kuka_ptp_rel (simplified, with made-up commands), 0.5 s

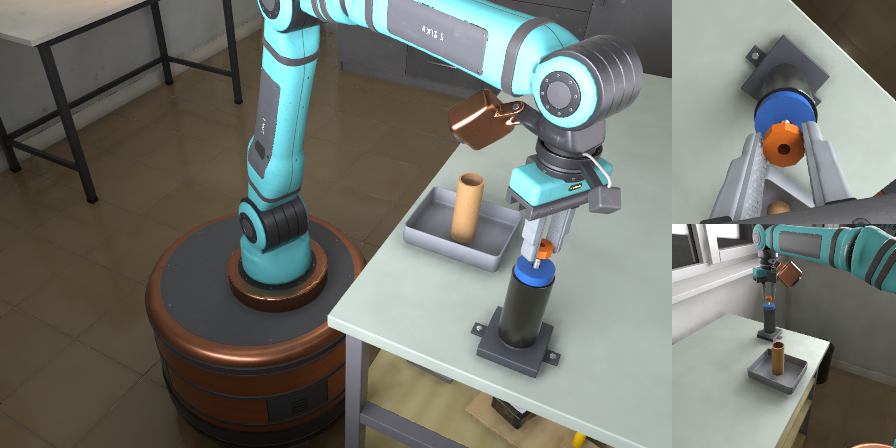R joints 32 11 80 0 90 -168, 663 -368 190, 0 1 -100, -69 -72 0, 27. Camera 643 -1002 686, -30 72 -62, 93 38 -1

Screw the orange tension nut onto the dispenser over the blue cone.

PTP_REL {A1 0.06, A2 -0.03, A3 1.00, A4 0.00, A5 -0.95, A6 -0.06}
GRIP(15.7)
